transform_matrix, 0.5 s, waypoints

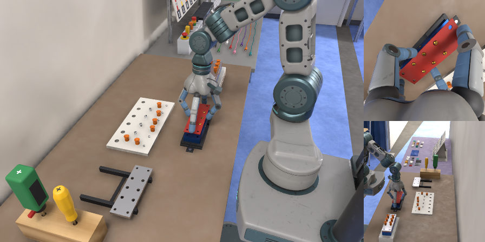R 368 -186 64, -1 10 -99, 100 6 0, 51, tips 0 -35 157, 97 0 156, 0 35 157, -97 0 156. Base. Camera 164 562 654, 26 -73 -63, -94 -33 -1
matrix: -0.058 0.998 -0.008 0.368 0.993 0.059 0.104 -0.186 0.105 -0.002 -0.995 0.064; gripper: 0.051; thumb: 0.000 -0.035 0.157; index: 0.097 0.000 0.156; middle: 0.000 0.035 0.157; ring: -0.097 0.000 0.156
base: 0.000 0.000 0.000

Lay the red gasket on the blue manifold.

matrix: -0.059 0.998 -0.008 0.368 0.993 0.059 0.105 -0.186 0.105 -0.002 -0.994 0.046; gripper: 0.036; thumb: 0.000 -0.026 0.154; index: 0.098 0.000 0.156; middle: 0.000 0.020 0.152
